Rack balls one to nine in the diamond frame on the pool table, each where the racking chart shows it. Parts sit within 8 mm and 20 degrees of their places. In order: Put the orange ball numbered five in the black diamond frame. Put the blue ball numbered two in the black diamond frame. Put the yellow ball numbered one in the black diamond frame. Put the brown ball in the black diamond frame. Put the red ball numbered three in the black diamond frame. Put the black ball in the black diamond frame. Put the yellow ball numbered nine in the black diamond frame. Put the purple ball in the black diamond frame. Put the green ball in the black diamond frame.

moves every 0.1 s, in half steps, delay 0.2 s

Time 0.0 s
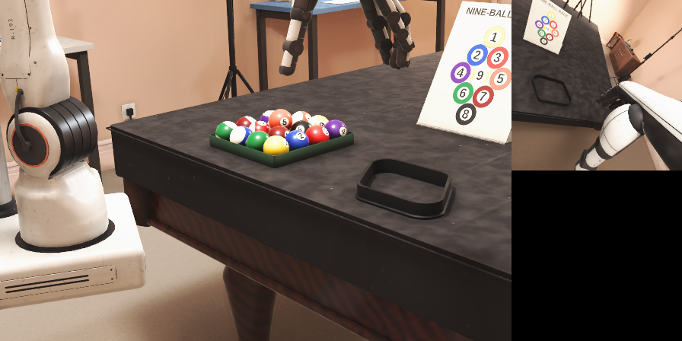C519 R530556537500600499597500525136t521485675i530648677m506649678r482650673l460647646e404499565

hold
Ri499500500m500498500
Ri497500500m500473498r500485502l500497502
Ri494500500m501437479r501441491l502469509
Ri493500499m502422446r502416458l509424494
Rm503443438r503427424l511413455
Rm502475455r501466432l506444432
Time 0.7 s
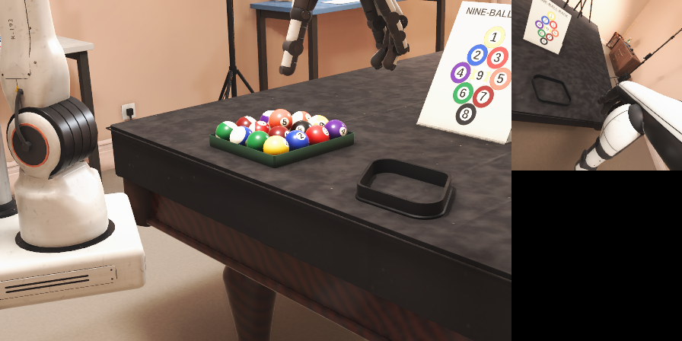C519 R530556537500600499597500525119t521485675i526648677m506602667r483610671l461628653e404499565

Rm501495482r501493463l502483450
R500500500m500498491l501500480
Ri499501500m500500494r501500498l501501494
R497500507t500506501i499496500l501501495
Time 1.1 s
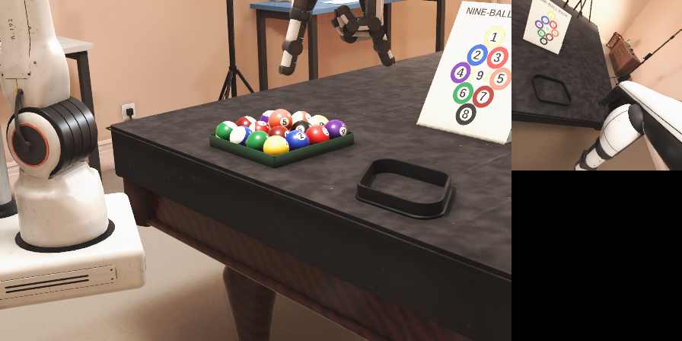C519 R530556537501600499597500525097t521484675i522643678m509562611r485557595l469555590e404499565

R497502517t500511501i500490500
R495506538t500513501i500488500
R491510563500498500500t500513500i500489500
R487512584500496500500t500513500i500488500
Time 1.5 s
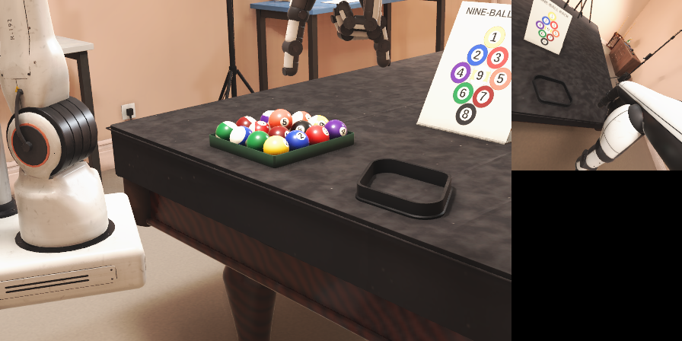C519 R530557540500600499597500525085t522493676i521635678m509562606r486557594l470555585e403499565

R486514596500494500500t500513500i500488500
R485516603500494500500t500513500i500489500
R485518603502494500500t500512500i500488500
R485518603502492500500t500511500i500489500
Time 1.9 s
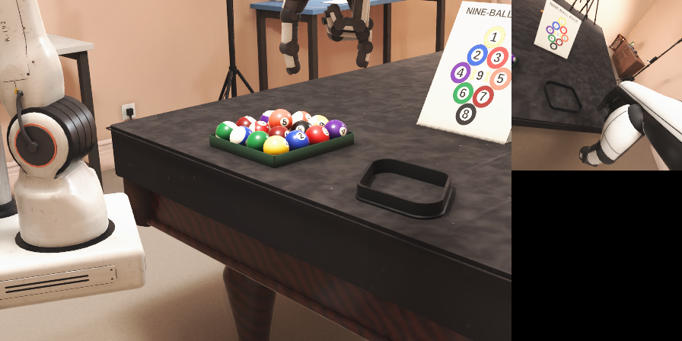C519 R527560559500600499596500528061t522509677i521621678m509562606r486557594l470555585e396500565

R485518605502492500500t500510500i500495500
R487518602502494500500t500499500i500498500m500500499
R487520602502494500500t500508500i501489499m500500497r500501498l500500498
R487520602502492500500t500501500i500498500m500500499r500501500l500500499
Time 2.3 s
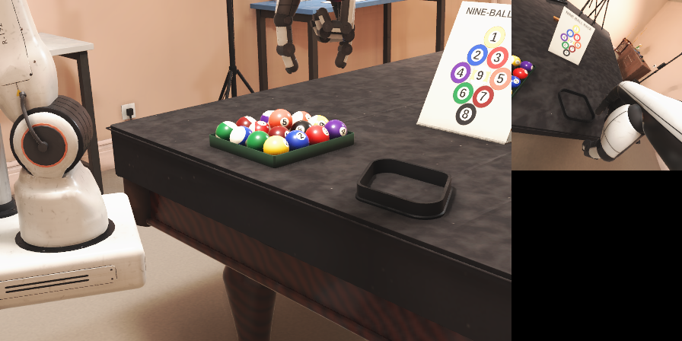C519 R524564581500600498595500532043t522522677i521610678m509562606r486557594l470555585e391501562

R487520602504492499500t500505500i500495500r500500499
R487522602504492499500t499500500i499505500m500500502r500500501l501500501
R485524603502492500500t499500500
R487524602502494500500
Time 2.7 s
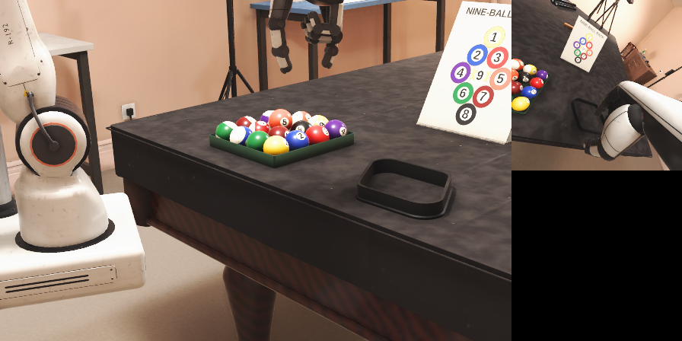C519 R521568604500600498593500537038t522524677i522605678m509562605r486557593l469555584e393501557

R487524602504494501500
R487524602504492501500
R488524600502492500500
R488528598502494500500t501500500
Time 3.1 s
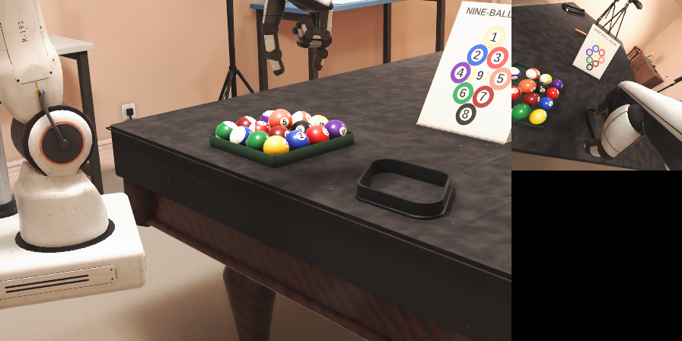C519 R518574627500600499591501542039t521524677i521608678m509562606r486557594l470555585e400499556

R486530600504494499500
R488530598504494499500
R488532600504492499500
R488534598502492500500
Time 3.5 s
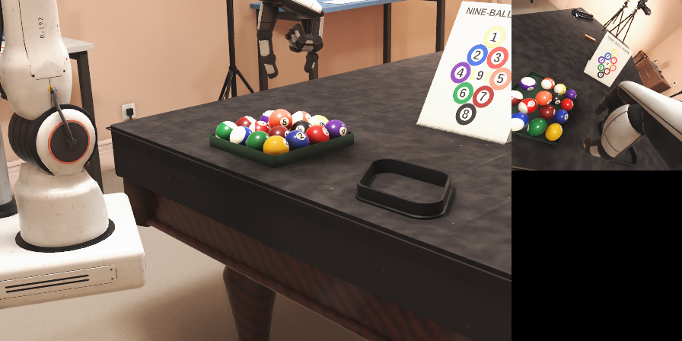C519 R515580648500600499589501546040t521524677i521608678m509562606r486557594l470555585e410499561

R488536596502494502500
R489540594504494499500
R489546592504494499500
R490552585504494499500
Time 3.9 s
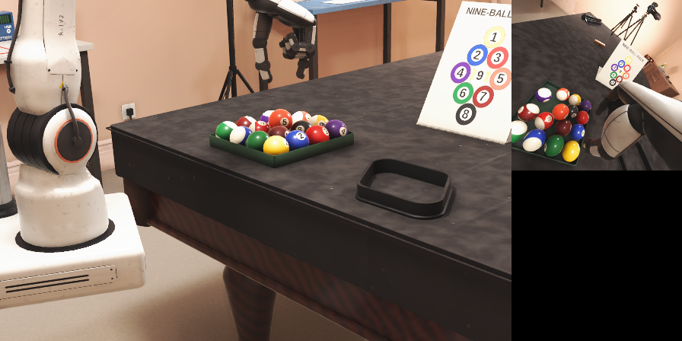C519 R512587670500600498586501551040t522524677i521608678m509562606r486557594l470555585e420500572

R492558575504494499500
R494558556502494500500
R498550531502496500500
R502532512504498499500
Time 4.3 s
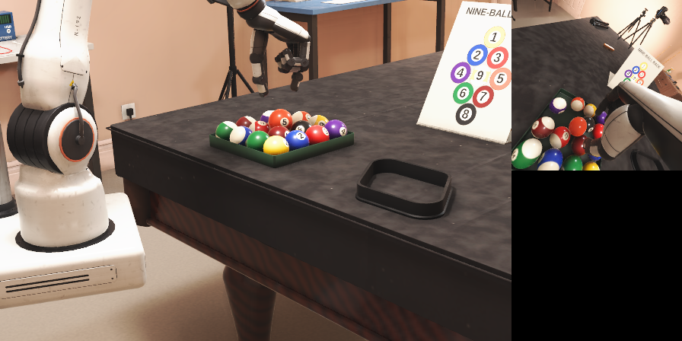C519 R510599689500600499583501555040t522524677i521608678m509562606r486557594l470555585e427503585

R502516500
hold
R499500496
hold
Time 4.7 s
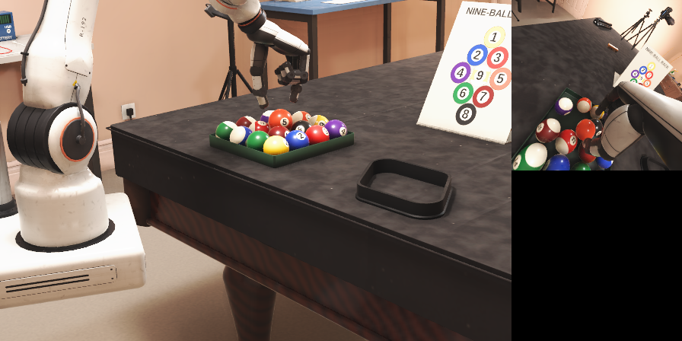C519 R510606692500600500583501556040t522524677i521608678m509562606r486557594l470555585e430505589

hold
R500498498
hold
hold
R499496496
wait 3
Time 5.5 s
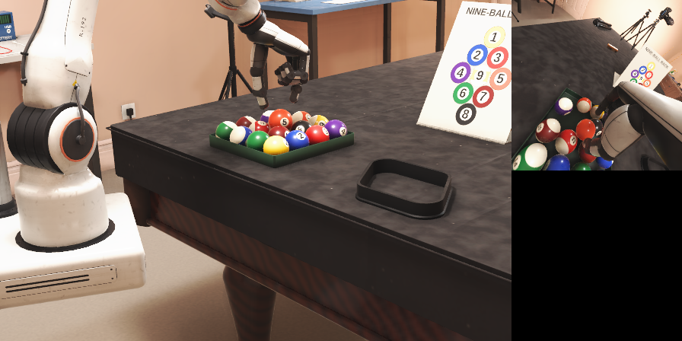C519 R510606692500600500583500556040t522524677i521608678m509562606r486557594l470555585e430505589

R500510500
R500522500
R500532500
R500534500
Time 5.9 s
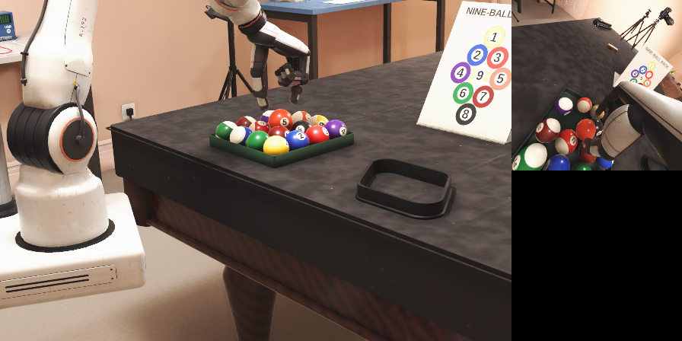C519 R510607692500600500583500556040t522524677i521608678m509562606r486557594l470555585e430505589

R500530498
R499522496
hold
R500500498
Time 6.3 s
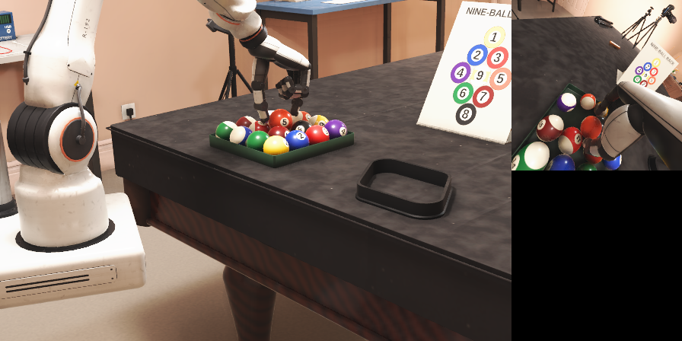C519 R510615692500600500583500556040t522524677i521608678m509562606r486557594l470555585e432506592

hold
hold
R498500498t500504500i500498500
Rt500509500i500492500
Rt500512500i500489500
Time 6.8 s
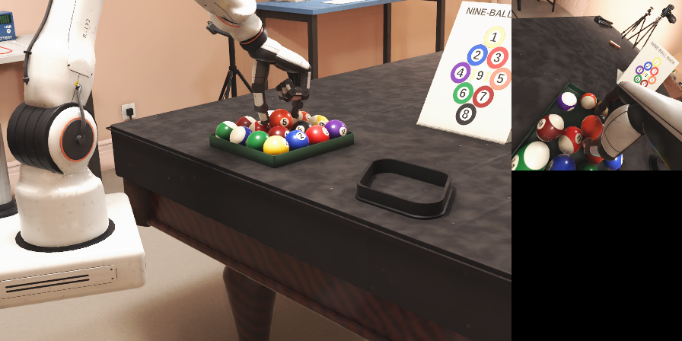C519 R510615692500600500583500556039t522524677i521608678m509562606r486557594l470555585e432507592

R500498498t500501500i500497500
Rt500506499i501495499m500500498r500500498l500500499
Rt501515497i502486497m500500495r500500496l500500496
Rt502525494i503477495r500500496l501500496
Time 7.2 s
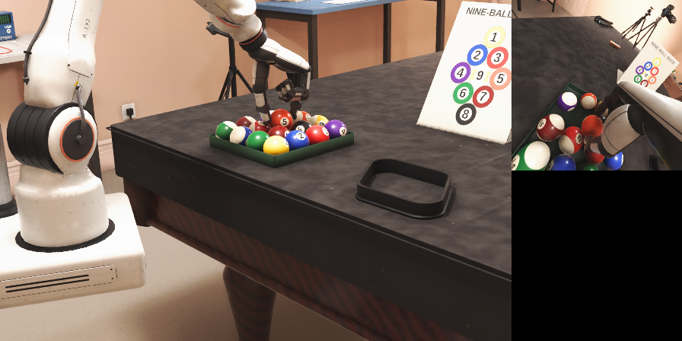C519 R510616692500600500583500556031t522530677i521604678m509562606r486557594l470555585e432507592

R500496498m500500495r500500496l501501496
R500484498t501525494i502476494m500500496r500500496l501501496
R501468496m500500496r500500496
R508446486502502500500m500500496r500501496l501501497
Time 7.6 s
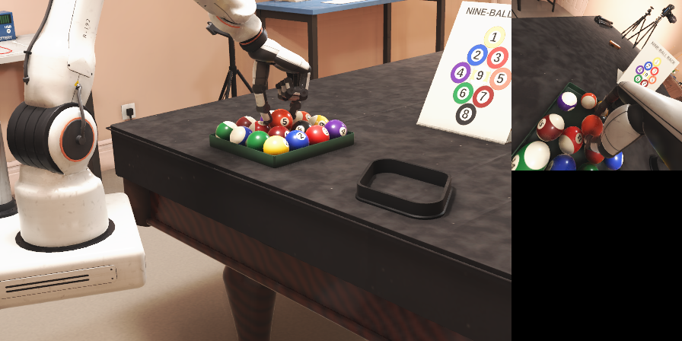C519 R510616692500600500583500556028t522533676i522602678m509562600r486557589l470556580e432507592

R518434474502506498500t502525494m500500496r500501496l500501497
R537444448502514498500m500500496r500501496l500501497
R555466425501520496500m500500496r500501496l500501497
R565486412501524496500m500501496l500501497
